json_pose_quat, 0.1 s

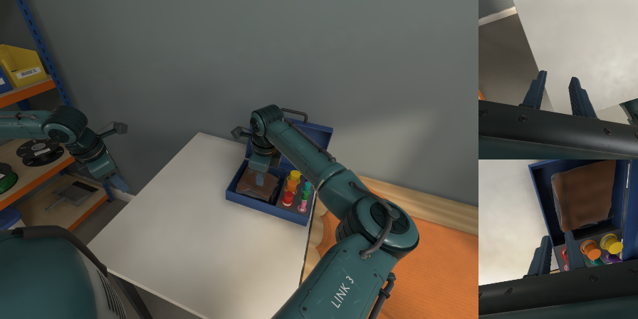R 565 -145 133, 15 0 -99, 99 -1 15, 21. L 388 200 137, 23 -13 -97, -51 -86 -1, 35. Base. Camera 78 -235 605, 73 24 -64, 35 -93 5
{"right": {"position": [0.565, -0.145, 0.133], "rotation": [0.053, 0.707, 0.703, 0.050], "gripper": 0.021}, "left": {"position": [0.388, 0.200, 0.137], "rotation": [0.032, 0.955, -0.265, 0.128], "gripper": 0.035}, "base": [0.000, 0.000, 0.000]}

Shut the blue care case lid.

{"right": {"position": [0.573, -0.148, 0.148], "rotation": [0.072, 0.706, 0.701, 0.070], "gripper": 0.026}}
